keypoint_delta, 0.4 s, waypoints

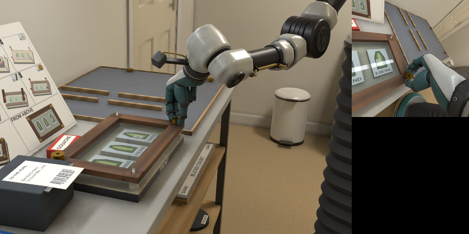R 16 367 966, 0 100 0, -40 0 92, 17, tips 15 30 124, 24 63 125, 6 61 125, -10 43 56, -22 41 51. Base. Camera 434, 1 35 94, 100 -3 0

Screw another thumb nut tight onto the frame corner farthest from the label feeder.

R500500500498500504500500494t500499500i500501500m500501500r500499501l501500500 B500499500
